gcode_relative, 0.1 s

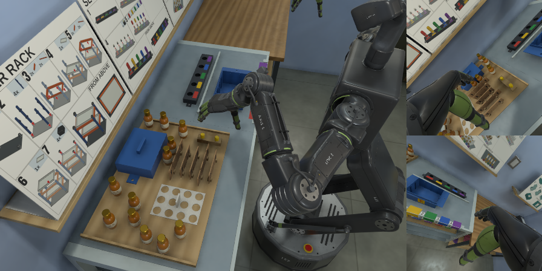R 314 -376 1166, 0 1 -100, 100 0 0, 96, tips 15 -12 123, 21 106 124, 4 106 125, -13 107 122, -28 104 102. L 398 310 1079, 0 0 -100, -100 0 0, 96, tips 15 12 123, 21 -106 124, 4 -106 125, -13 -107 122, -28 -104 102. Base. Camera 137 942 1778, 30 -59 -75, -89 -46 0

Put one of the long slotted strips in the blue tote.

M100 (base) 0.3 -3.3 -0.4
